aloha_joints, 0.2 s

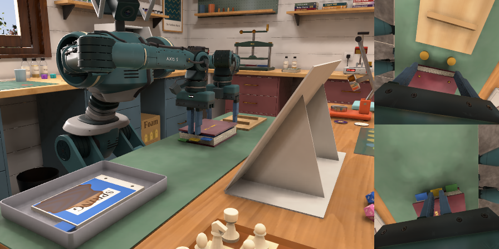R joints 96 36 -97 108 93 -87 -17, 423 -124 48, 0 -2 -100, -100 2 0, 14. L joints 85 28 -83 104 86 -97 -15, 427 75 49, 1 3 -100, 100 -2 1, 90. Torso joints 257. Base. Camera 871 -941 291, -49 84 -23, 86 50 1
[1.481, 0.480, -1.448, 1.812, 1.500, -1.693, -0.264, 0.82, 1.677, 0.632, -1.687, 1.889, 1.632, -1.518, -0.298, 0.12, 0.257, 0.000, 0.000, 0.000]

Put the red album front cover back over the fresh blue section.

[1.463, 0.486, -1.449, 1.818, 1.489, -1.664, -0.268, 0.81, 1.661, 0.638, -1.686, 1.894, 1.621, -1.488, -0.301, 0.12, 0.257, 0.000, 0.000, 0.000]
